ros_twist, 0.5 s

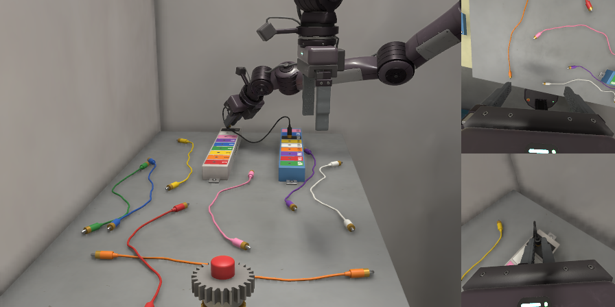R 677 -634 65, 42 -58 -69, -81 -59 0, 13. L 562 96 239, 0 0 -100, 0 -100 0, 110. Base. Camera 745 997 437, -4 -96 -28, -100 5 -1

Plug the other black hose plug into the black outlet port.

right_twist: {linear: {x: -0.002, y: 0.000, z: -0.016}, angular: {x: 0.00, y: 0.00, z: 0.00}}
right_gripper: {position: 0.000}
left_twist: {linear: {x: 0.000, y: 0.000, z: 0.000}, angular: {x: 0.00, y: 0.00, z: 0.00}}
left_gripper: {position: 0.110}
cmd_vel: {linear: {x: 0.000, y: 0.000}, angular: {z: 0.000}}
